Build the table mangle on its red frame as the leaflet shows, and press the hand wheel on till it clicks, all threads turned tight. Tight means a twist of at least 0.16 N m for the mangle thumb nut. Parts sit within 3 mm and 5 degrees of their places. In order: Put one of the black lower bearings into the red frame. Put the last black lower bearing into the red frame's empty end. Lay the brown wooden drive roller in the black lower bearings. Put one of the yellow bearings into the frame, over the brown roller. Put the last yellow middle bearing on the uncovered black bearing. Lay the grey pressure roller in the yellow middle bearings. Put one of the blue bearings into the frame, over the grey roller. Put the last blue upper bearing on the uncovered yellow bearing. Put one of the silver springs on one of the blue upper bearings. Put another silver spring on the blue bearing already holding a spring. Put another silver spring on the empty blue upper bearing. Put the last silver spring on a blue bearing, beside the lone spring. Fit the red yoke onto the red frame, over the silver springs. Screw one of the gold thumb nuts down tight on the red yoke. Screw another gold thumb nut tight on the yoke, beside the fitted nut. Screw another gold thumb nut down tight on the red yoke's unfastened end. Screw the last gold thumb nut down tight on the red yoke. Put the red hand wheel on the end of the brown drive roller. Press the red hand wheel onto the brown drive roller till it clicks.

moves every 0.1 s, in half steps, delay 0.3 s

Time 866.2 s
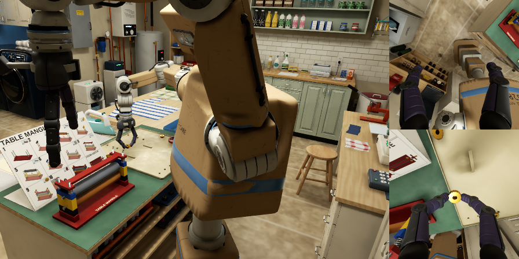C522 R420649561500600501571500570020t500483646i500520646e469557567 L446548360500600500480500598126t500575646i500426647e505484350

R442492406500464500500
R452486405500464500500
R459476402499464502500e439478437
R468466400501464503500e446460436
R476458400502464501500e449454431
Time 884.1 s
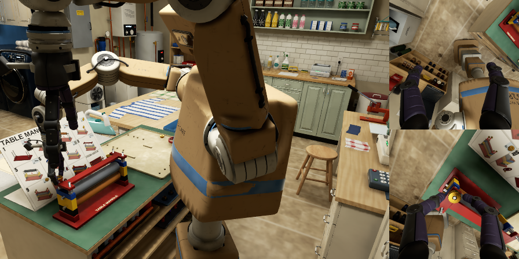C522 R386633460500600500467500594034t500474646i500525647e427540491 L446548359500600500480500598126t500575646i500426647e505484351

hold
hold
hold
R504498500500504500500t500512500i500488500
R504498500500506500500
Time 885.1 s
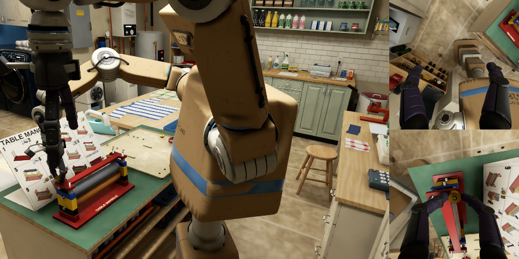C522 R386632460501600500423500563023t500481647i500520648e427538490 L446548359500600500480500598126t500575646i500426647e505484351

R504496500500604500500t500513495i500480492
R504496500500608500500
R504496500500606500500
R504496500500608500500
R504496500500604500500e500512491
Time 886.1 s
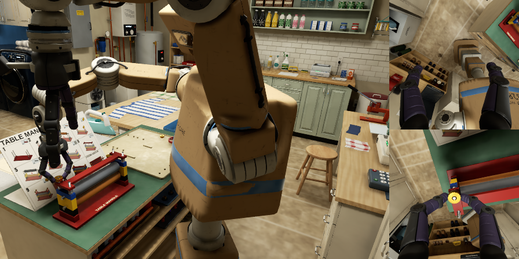C522 R386633460500600500574500567021t500481646i500519646e426546493 L446548359500600500480500598126t500575646i500426647e505485351

R504496500500604500500e501504489
R504496500500606500500e500502491
R504496500500606500500e501500489 Le492502502
R504496500500608500500
R504496500500606500500e501504494
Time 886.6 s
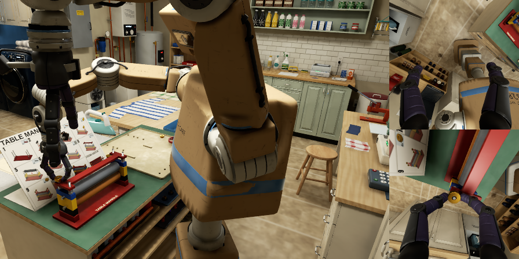C522 R386633460500600500594500466021t500481646i500519646e426546492 L446547359500600500480500598126t500575646i500426647e505484350

R504496500500606500500e502498492
R503496499500604500500e501498489 Le493500501
R503496499500606500500
R504496500500606500500e501504494
R504496500500606500500e501498494 Le494502503
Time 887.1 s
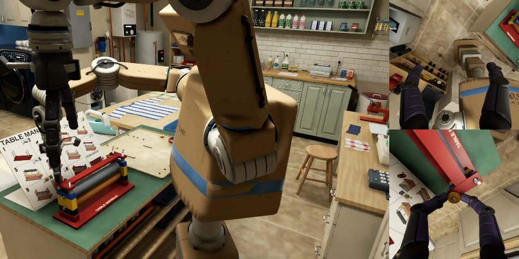C522 R386633460500600500522500402021t500481646i500519646e426545492 L446548359500600500480500598126t500575646i500426647e505485351

R504496500500606500500e501498494
R504498500500608500500
R504496500502608501500e499504493
R503496502502606501500
R504496500500596500500e498504495
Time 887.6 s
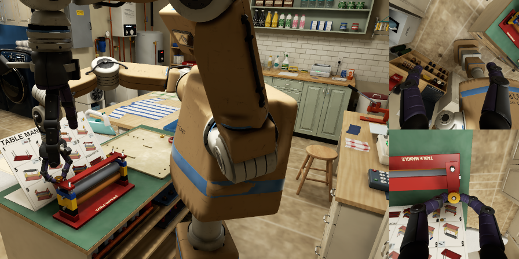C522 R386633460501600500438500421021t500481646i500518646e426545492 L446547359500600500480500598126t500575646i500426647e505484351

R504496500500562500500
R503496502500524500500
hold
hold
R504496500499498502500t500510497i500486495
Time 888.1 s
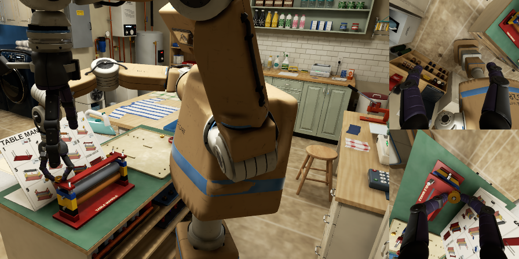C522 R386633460501600500400501495021t500481646i500518646e426546491 L446547359500600500480500598126t500575646i500426647e505484350

R504496500499488502500t500504499i500495499
R504496500500452500500t500499500i500501500
R504496500500414500500t500497500i500503500
R504498500500396500500t500495500i500505500
R503498502500396500500t500495500i500505500e505480487
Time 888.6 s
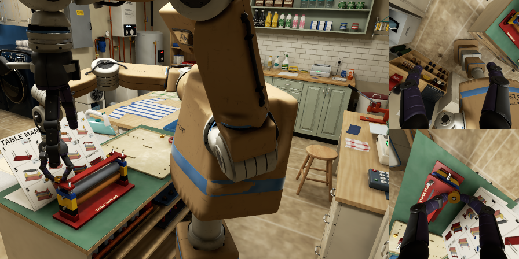C522 R386633460500600500401500489022t500480646i500519647e426546492 L446548359500600500480500598126t500575646i500426647e505484350

R503498502500392500500t500497500
R504496505500392500500e502496492
R503496502500396500500
R503498502500392500500e500506491
R504496500500394500500
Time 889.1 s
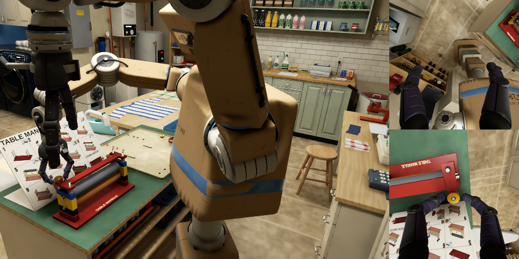C522 R386633460500600500452500412034t500474646i500525647e427541491 L446548359500600500480500598126t500575646i500426647e505484351

R505498503500394500500e500504496
R503498502500392500500e499508497
R503498502500394500500e499510493
R504498500500396500500
R504498500500394500500e500502496
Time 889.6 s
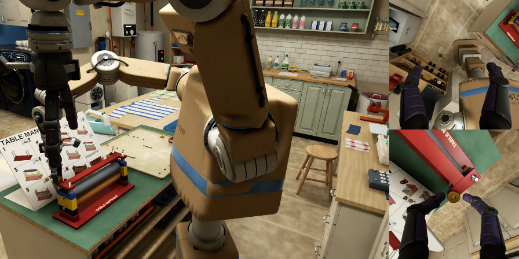C522 R386633460500600500538500408034t500474646i500525647e427541491 L446548359500600500480500598126t500575646i500426647e505484350

R504496500500392500500e499508497
R503496502500392500500
R503498502500394500500e501502489
R503498502500394500500e500506491
R503498502500394500500e499506497
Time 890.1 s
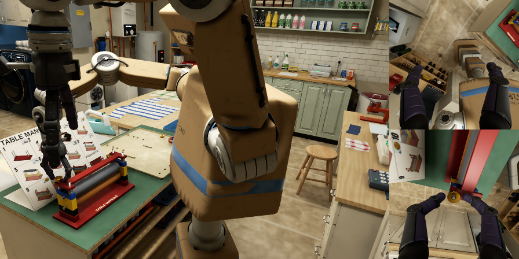C522 R386633460500600500598500482034t500474646i500525647e427541491 L446548359500600500480500598126t500575646i500426647e505484350

R503496502500394500500e499506497
R504496500500394500500e499506497
R504498500500392500500
R503498502500392500500e501500494
R503496502500396500500e500504496
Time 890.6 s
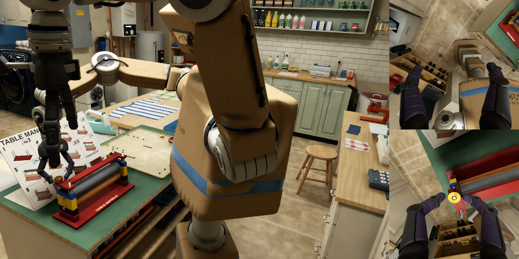C522 R386633460500600500569499573034t500474646i500525647e427541491 L446547359500600500480500598126t500575646i500426647e505484350

R503496502498394499500e499508497
R502498501498394499500
R503498502500392500500
R504496500500398500500
R504496500500436500500
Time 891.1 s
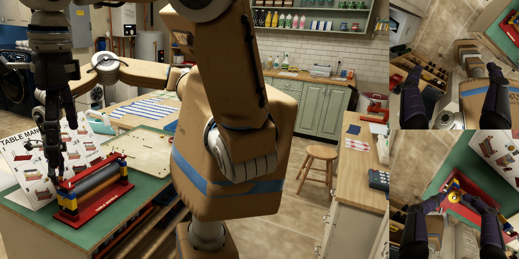C522 R386633460500600500477500597034t500474646i500525647e427541491 L446548359500600500480500598126t500575646i500426647e505484351

hold
hold
hold
R503498502499502502500t500512500i500488500
R503498502499506502500i500487500
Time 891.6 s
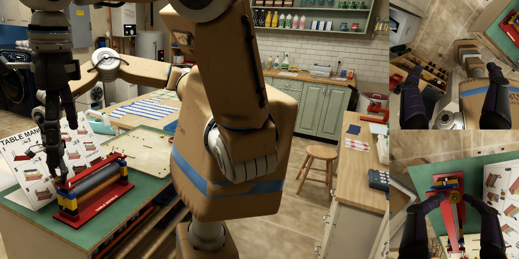C522 R386633460501600501420500561034t500474646i500525647e427538490 L446548359500600500480500598126t500575646i500426647e505484351

R503496502500508500500t500512500i500488500
R503498502500514500500t500502498i500494497
R502500501500548500500t500507495i500487493
R503498502500584500500t500512493i500479490
R503496502500602500500i500481492
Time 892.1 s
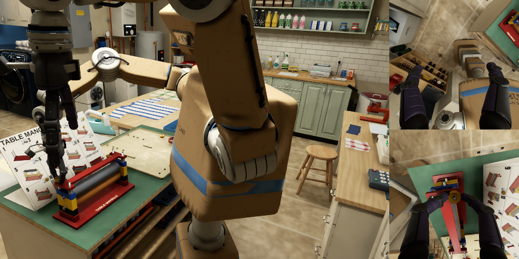C522 R386633460500600500423500563023t500481648i500520649e427538490 L446548359500600500480500598126t500575646i500426647e505484351

R504496500500606500500t500513495i500480492
R504496500500604500500
R504496500500606500500
R506496501500608500500
R506496501500608500500e500512496
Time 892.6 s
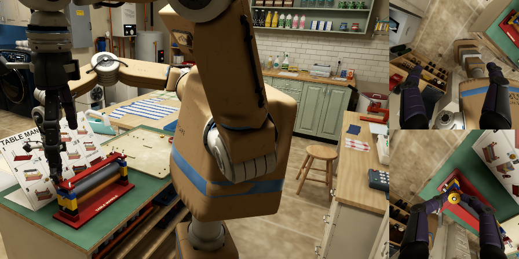C522 R385633460500600500494500600021t500481646i500519647e426543492 L446548359500600500480500598126t500575646i500426647e505484351

R504496500500606500500
R504496500502604501500e500500491
R504496500502606501500
R505496498500606500500e501502489
R504496500500606500500
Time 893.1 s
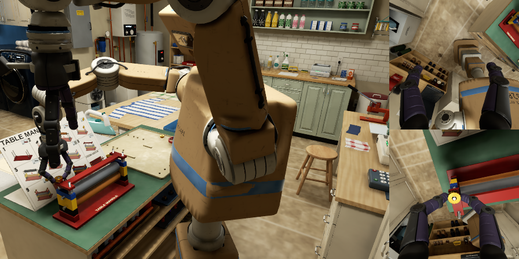C522 R385633460500600500574500567021t500481646i500519647e426546492 L446548359500600500480500598126t500575646i500426647e506485351

R504496500500606500500e499502493
R505496498500606500500e501494494
R504496500500606500500
R504496500500608500500e499508493
R504496500500606500500e499502493
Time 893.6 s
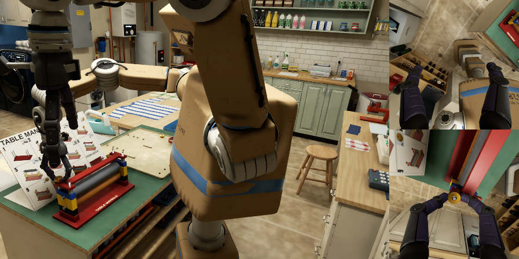C522 R386633460500600500594500466021t500481646i500519647e426545492 L446547359500600500480500598126t500575646i500426647e505484350

R503496499500606500500e499500493
R504496500500606500500e502500492
R504496500500608500500
R503496499500606500500e499504493
R503496499500604500500e501494494
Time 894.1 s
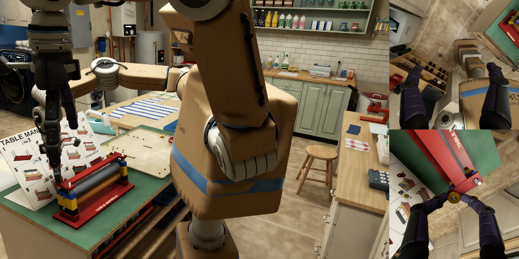C522 R386633460500600500532500405021t500481646i500519646e426546492 L446548359500600500480500598126t500575646i500426647e505484350

R504496500502606501500
R504496500502606501500e499506493
R503496502500606500500e500496496
R504496500499608502500
R503496502500600500500e498508495
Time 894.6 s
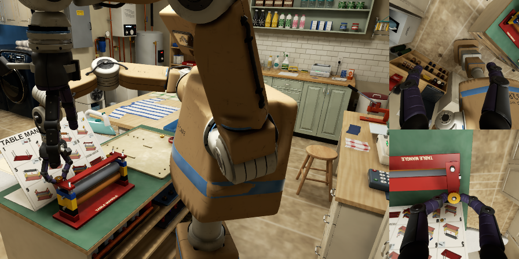C522 R386633460500600500438501421021t500481646i500518646e426546492 L446548359500600500480500598126t500575646i500426647e505485351

R503496502500562500500
hold
hold
hold
hold
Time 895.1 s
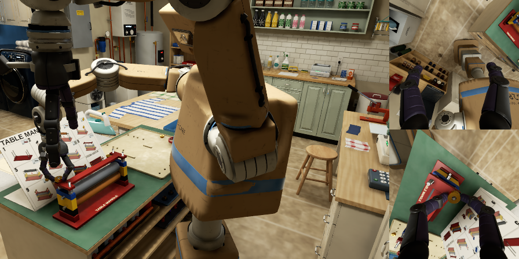C522 R386633460500600500400500497021t500481646i500518646e426547492 L446547359500600500480500598126t500575646i500426647e505484350

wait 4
R506496501500498500500t500507498i500490497
R506496501500488500500t500501500i500499500
R504496500500452500500t500498500i500502500
R504496500500416500500t500496500i500504500
R503496502500396500500t500495500i500504500e504478493
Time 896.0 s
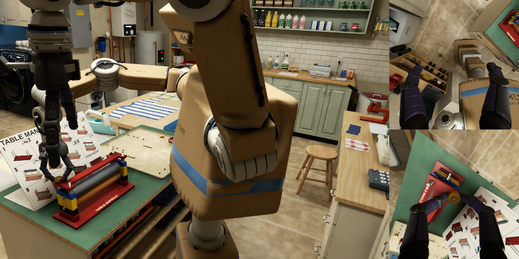C522 R386633460500600500400500495022t500481646i500519647e426547492 L446548359500600500480500598126t500575646i500426647e505484350

R503496502500394500500t500497500
R505498503500394500500i500502500
R503496502498392499500t500499500e500500496
R504498500498394499500
R504498500500394500500i500501500e500504491
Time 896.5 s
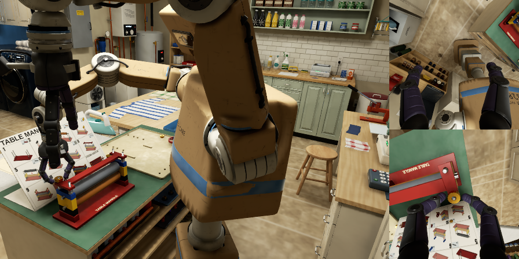C522 R386633460500600500436500423032t500475646i500524647e426542491 L446548359500600500480500598126t500575646i500426647e505485351

R504498500502392501500e500506491
R503498502500394500500e500506491
R503498502500394500500e500506491
R503496502500392500500e499506497
R506498501500392500500
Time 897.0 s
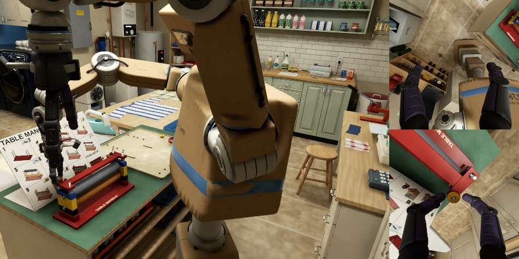C522 R386633460500600500529500404034t500475646i500525647e427541491 L446548359500600500480500598126t500575646i500426647e505484350

R504496500500394500500e500502496
R503496502500392500500
R503498502500392500500e500506491
R503498499500392500500e499510493
R503498502500392500500
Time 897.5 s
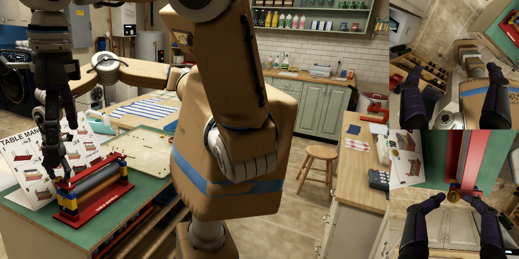C522 R386633460500600500596500472034t500474646i500525647e427541491 L446547359500600500480500598126t500575646i500426647e505484350

R503496502500394500500e500502496
R503496502500394500500e499506497
R503498502500392500500e500504496
R504498500500394500500e500504496
R504498500500394500500e499506497
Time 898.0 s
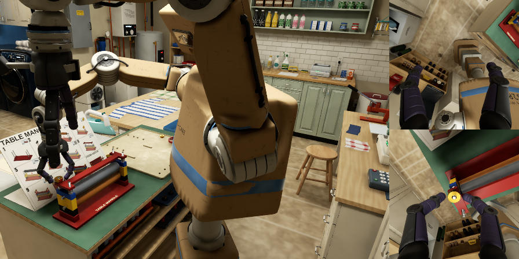C522 R386633460500600500568499573034t500474646i500525647e427541491 L446547359500600500480500598126t500575646i500426647e505484350

R503498502500394500500
R503496502500392500500e500502496
R503496502500392500500
R503498502498394499500
R502496501498402499500
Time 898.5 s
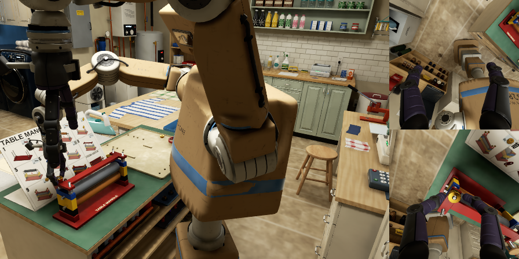C522 R386633460500600500476500597034t500474646i500525647e427541491 L446548359500600500480500598126t500575646i500426647e505484350

R503496502500438500500
hold
R503498502500496500500
hold
hold
